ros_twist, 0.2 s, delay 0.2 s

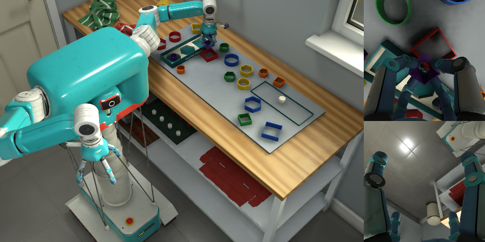R 430 -241 387, 0 0 -100, 0 100 0, 126, tips 0 -73 123, 72 0 123, 0 72 123, -72 0 123. L -43 707 89, 0 -1 -100, 100 -7 0, 29, tips 0 22 122, 21 0 122, 0 -21 122, -21 0 122. Base. Camera 1184 -561 1459, -50 44 -75, 67 74 -2

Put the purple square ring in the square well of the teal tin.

right_twist: {linear: {x: 0.000, y: 0.000, z: 0.000}, angular: {x: 0.00, y: 0.00, z: 0.00}}
right_gripper: {position: 0.126}
right_thumb: {thumb_x: 0.000, thumb_y: 0.000, thumb_z: 0.000}
right_index: {index_x: 0.000, index_y: 0.000, index_z: 0.000}
right_middle: {middle_x: 0.000, middle_y: 0.000, middle_z: 0.000}
right_ring: {ring_x: 0.000, ring_y: 0.000, ring_z: 0.000}
left_twist: {linear: {x: -0.126, y: 0.050, z: -0.014}, angular: {x: -0.01, y: 0.00, z: 0.04}}
left_gripper: {position: 0.014}
left_thumb: {thumb_x: 0.000, thumb_y: 0.000, thumb_z: 0.000}
left_index: {index_x: 0.000, index_y: 0.000, index_z: 0.000}
left_middle: {middle_x: 0.000, middle_y: 0.000, middle_z: 0.000}
left_ring: {ring_x: 0.000, ring_y: 0.000, ring_z: 0.000}
cmd_vel: {linear: {x: 0.000, y: 0.000}, angular: {z: 0.00}}
